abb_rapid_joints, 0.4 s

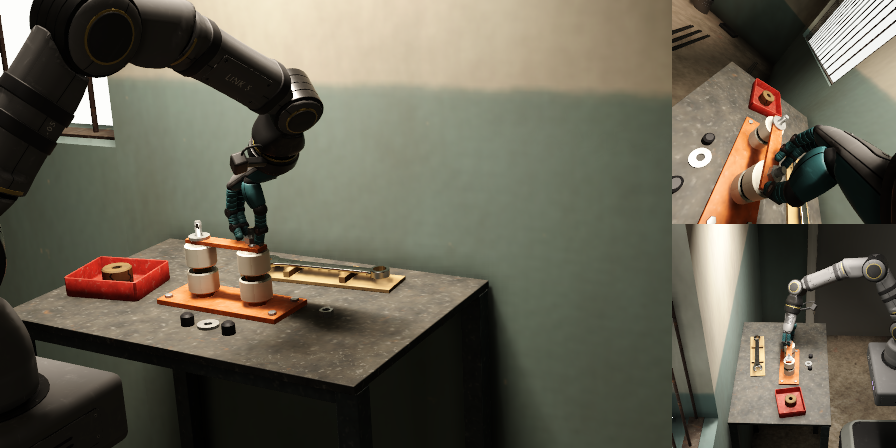R joints 41 31 28 93 27 57 -98, 504 -43 906, 0 -1 -100, 41 91 -1, 26, tips 13 20 105, 20 59 105, 6 59 106. Torso joints 493. Base. Camera -610 -860 1319, 82 50 -28, 51 -86 -6
MoveAbsJ [41.0,31.3,27.9,92.8,26.8,57.3,-97.6], vmax, fine, tool0;
g_MoveTo 26.2;
Set_thumb [12.6,20.1,104.5];
Set_index [19.9,58.8,105.1];
Set_middle [5.7,59.0,105.5];
Set_torso [492.9];
Set_base [0.0,0.0,0.0];

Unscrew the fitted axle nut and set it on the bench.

MoveAbsJ [31.3,13.2,19.6,116.3,32.8,20.7,-54.4], vmax, fine, tool0;
g_MoveTo 26.4;
Set_thumb [12.6,19.4,104.7];
Set_index [20.0,58.7,105.1];
Set_middle [5.7,58.9,105.6];
